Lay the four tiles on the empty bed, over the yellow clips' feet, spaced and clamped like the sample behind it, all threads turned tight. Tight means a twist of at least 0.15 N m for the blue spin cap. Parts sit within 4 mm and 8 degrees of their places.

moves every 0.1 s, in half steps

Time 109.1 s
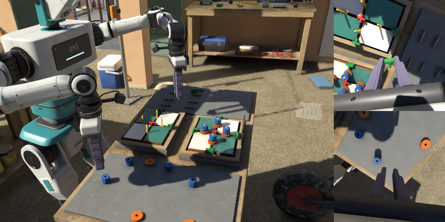C528 R448633422500600500518500402018e374575412 L507631530501600500487500599027e491565604

L383496459501534503500
L384502460501534503500
L384508460499534502500
L386516461499534502500
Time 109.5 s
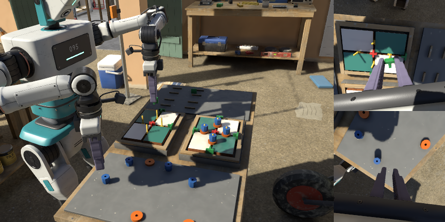C528 R448633422500600500518500402018e374575412 L482631521501600500513500599027e491563597

L391528464501532503500
L401538467501528503500e496504440
L428550476499520502500e497510454
L458556485499512502500e501524470
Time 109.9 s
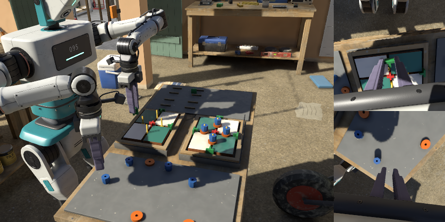C528 R448633422500600500518500402018e374576412 L463641515500600500531500595027e491564585

L482550494499506502500
L497540498
L500522500
hold
